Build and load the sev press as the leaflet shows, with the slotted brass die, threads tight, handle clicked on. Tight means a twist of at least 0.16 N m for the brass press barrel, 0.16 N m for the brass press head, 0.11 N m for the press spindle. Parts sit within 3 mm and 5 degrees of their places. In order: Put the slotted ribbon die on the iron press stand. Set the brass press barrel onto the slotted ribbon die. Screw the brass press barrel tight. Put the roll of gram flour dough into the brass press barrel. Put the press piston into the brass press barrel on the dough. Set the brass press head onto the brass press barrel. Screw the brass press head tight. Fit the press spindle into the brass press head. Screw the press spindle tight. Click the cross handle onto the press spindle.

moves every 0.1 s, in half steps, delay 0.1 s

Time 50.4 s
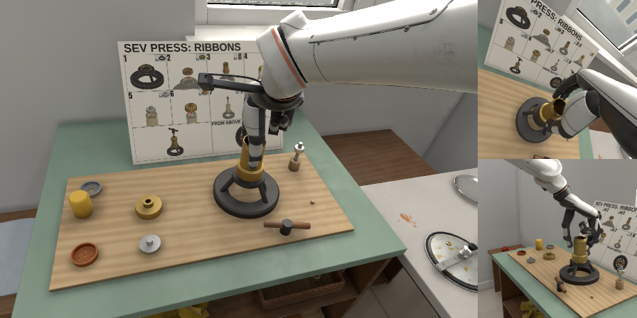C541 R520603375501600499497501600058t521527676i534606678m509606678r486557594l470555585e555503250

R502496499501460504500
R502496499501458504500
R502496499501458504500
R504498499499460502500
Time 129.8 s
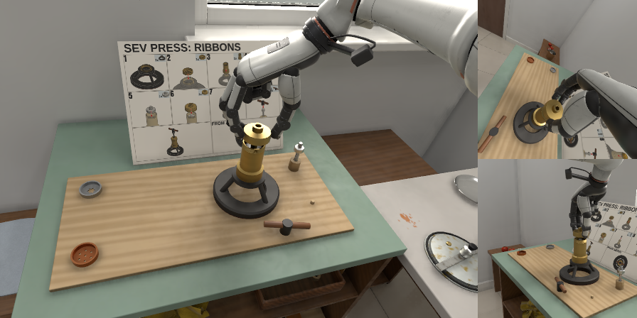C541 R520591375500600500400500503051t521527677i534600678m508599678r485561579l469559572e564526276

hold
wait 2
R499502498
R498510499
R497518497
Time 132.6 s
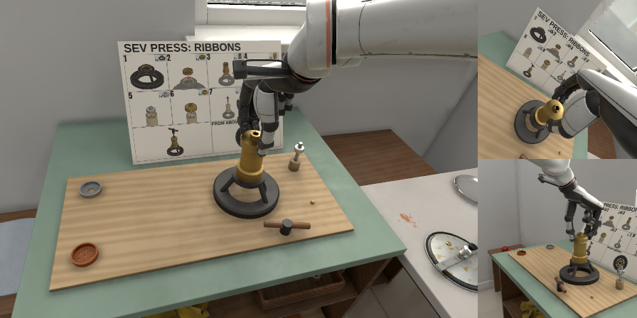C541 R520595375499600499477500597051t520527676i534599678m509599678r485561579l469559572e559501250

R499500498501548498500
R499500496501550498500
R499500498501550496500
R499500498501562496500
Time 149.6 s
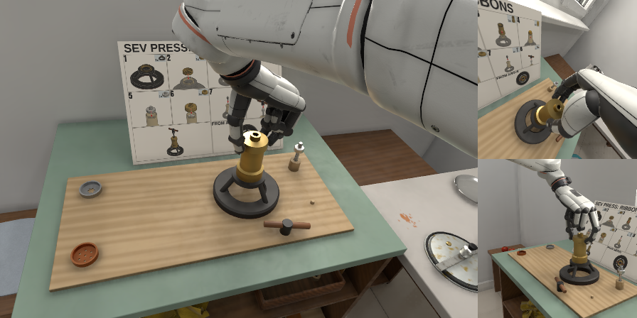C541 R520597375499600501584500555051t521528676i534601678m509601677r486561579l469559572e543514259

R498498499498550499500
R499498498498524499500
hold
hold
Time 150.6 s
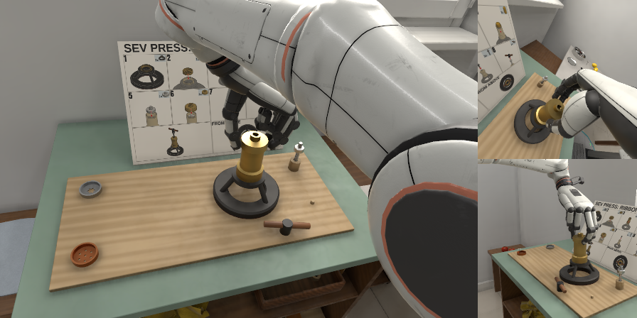C541 R520597375500600500596500528054t521527676i534603678m509603678r486561579l469559572e537527269

Rt500497500i500502500m500502500
Rt500493500i500509500m500508500r500498505l501497503
Rt501496500i500508500l501496505
Ri500505500m500505500r500497510l501497508
Rl501499506
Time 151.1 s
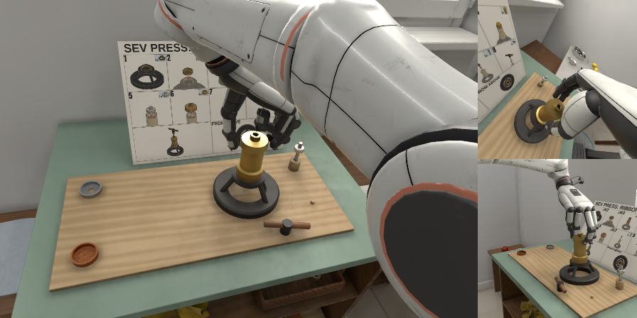C541 R520597375500600500596500528068t521522676i534611679m509611678r486559583l469557575e537527269

R501498498500484500500r500500505l501499504
R501498498500458500500r500500503l500500502
R501496498501440502500r500500503l500500503
R501496498501428502500
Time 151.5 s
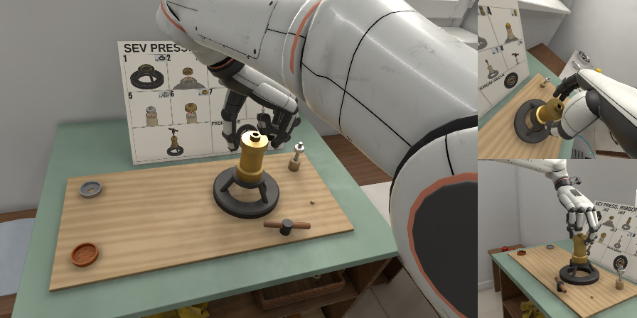C541 R520598375501600499591500542069t522521676i534612679m509612678r486558591l470555581e539522265

R502496499502422501500r500499502l501500502
R501498498503420503500
R503498497501416504500
R501496498501420504500
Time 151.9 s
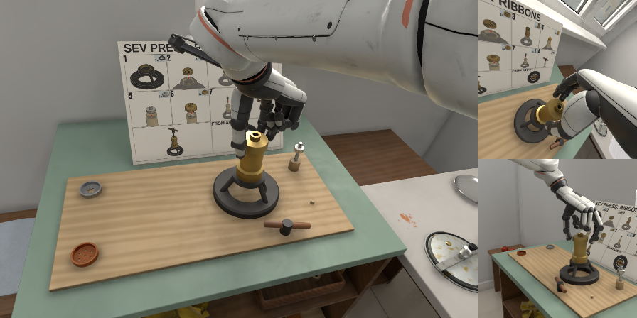C541 R520598375501600499553500584069t522521676i534612679m509612678r486557594l470555584e548507254

R502494499503432503500
R502496499503446503500
R504498499501450504500
R504496499499454504500
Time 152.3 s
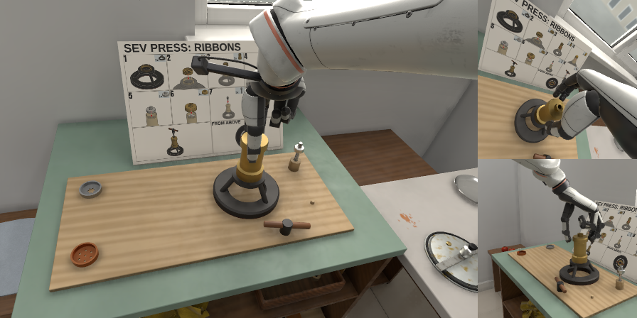C541 R520598375502600499504500600069t522521676i534612679m509612678r486557594l470555584e555502249

R502496499501456504500
R502496499501456504500
R502498499501456504500
R502498501499456504500
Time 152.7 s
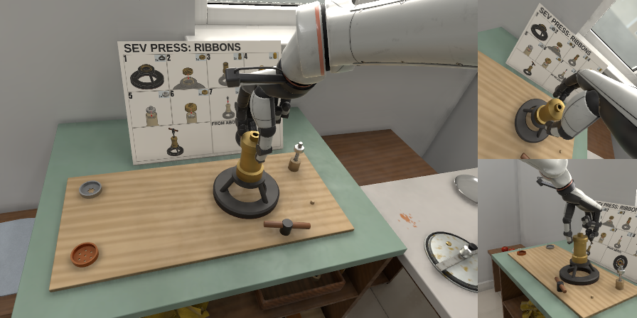C541 R520598375502600500470501595069t522521676i534612679m509612678r486557594l470555584e559502250

R502498499499454504500
R502496499501452504500
R502496499499450504500
R500498500499444502500
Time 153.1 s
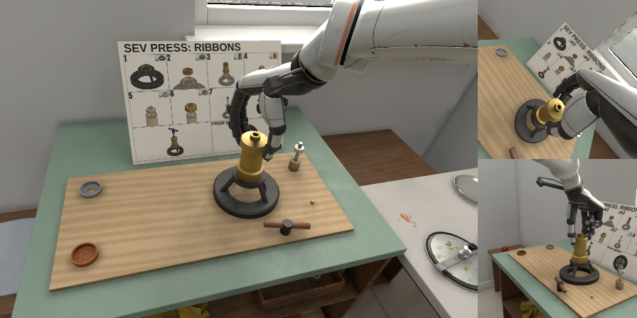C541 R520598375501600501439500579069t522521676i534612679m509612678r486557594l470555584e562504254

R502500499499434502500
R501498498499428502500
R502498499497428503500
R499498498497432503500
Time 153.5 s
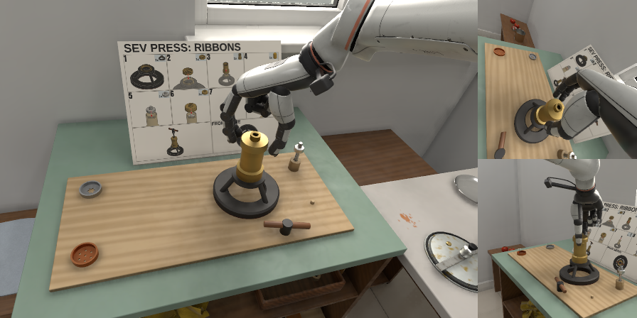C541 R520597375501600501412501548069t522521676i534612679m509612678r486557594l470555584e564512265

R501500498497442503500
R501500498497468503500
R501500498
hold
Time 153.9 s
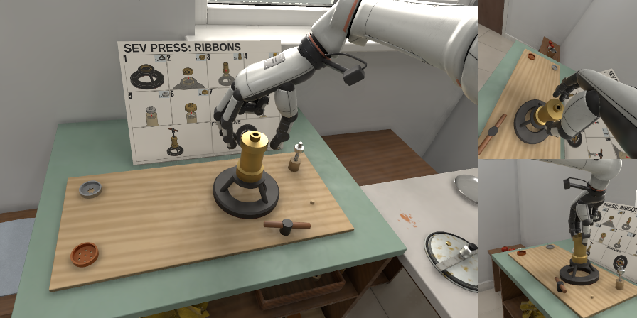C541 R520598375500600501400500503069t522521676i534612679m509612678r486557594l470555584e564526276

hold
Rt500504500i500494499m500495499
Rt500505500m500495499
Ri500494500m500495500
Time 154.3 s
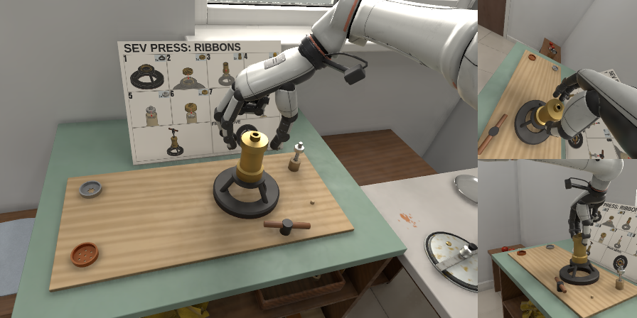C541 R520598375500600500400500503069t522522676i534612679m509612678r486557594l470555584e564527277

Rt500504500i500496500m500496500
Rt500504500i500496500m500496500
Rt500499500i500495500m500495500
Ri500495500m500496500
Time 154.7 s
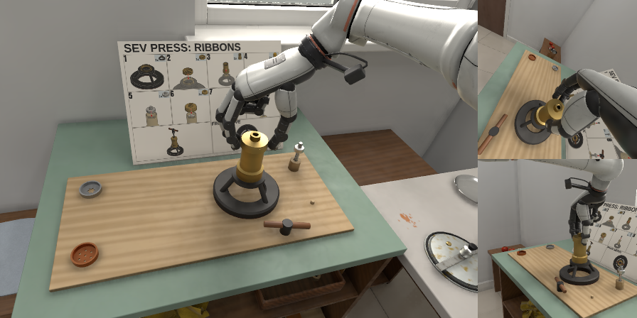C541 R520598375500600500400500503056t522526677i534604678m509605677r486557594l470555584e564527277

Ri499500500m500496500
Rt500502500i499499500m499500500
Rt500510499i499496499m500497499r500501498l500501498
Rt501517497i499492498m500494498r500500496l501500496
Rt501519497i499490498m500492498r500500496l501501496
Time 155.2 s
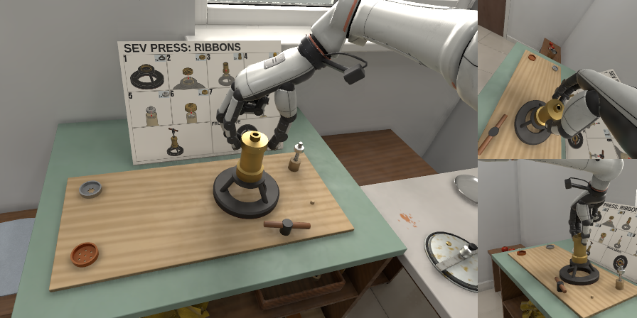C541 R520598375500600500400500503055t522525677i533602678m509602678r486557594l470555584e564527277

R501498498500512500500m500492498r500500496l501501496
R499498498499538498500t501518497i499489498m500491498r500500496l501501496
R501498498501558498500r500500496
R501498498502568499500r500501496l500501497
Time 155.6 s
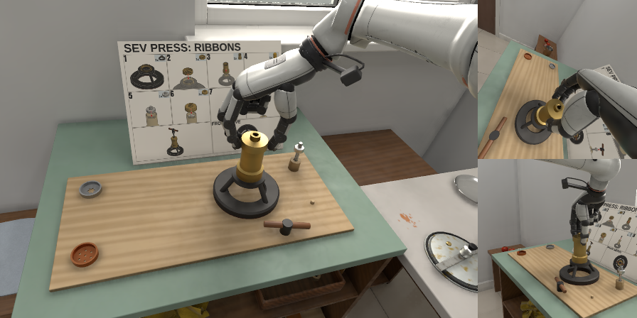C541 R520598375500600499401500516051t521528676i534601678m509601677r486557588l470557579e564522273

R501498498502574499500r500501496l500501497
R501498498504574499500
R501498498503564497500r499501496l500501497
R501498498503556497500
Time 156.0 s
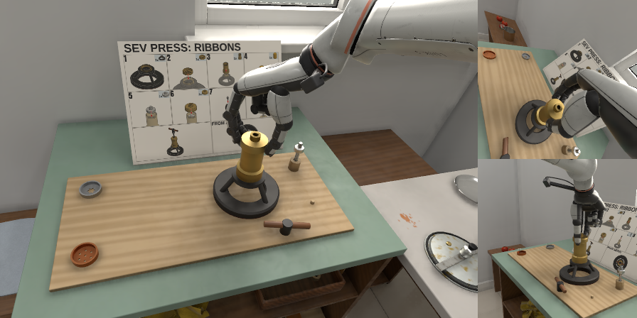C541 R520598375499600499423500564051t521528676i534600678m509601677r486558583l470558575e563508260

R501498498501550498500
R501498496501548498500t502519497r500502499l500501499
R501498496501546498500
R501500496501546498500
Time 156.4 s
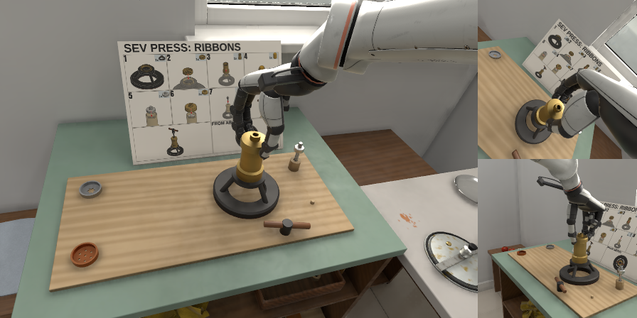C541 R520598375499600499449500586051t521528676i534600678m509601678r486558581l469559573e561503252

R501500498501544496500r499502499
R501498498501544496500
R499498496499544498500
R501500496499546498500
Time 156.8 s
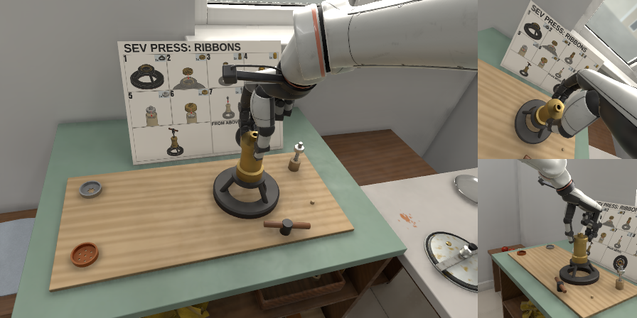C541 R520598375499600500485500599051t522528677i534601678m509601678r486561580l469559572e558501249

R501498498499548496500
R499498498499554496500
R499498496499568496500
R499498496501582496500
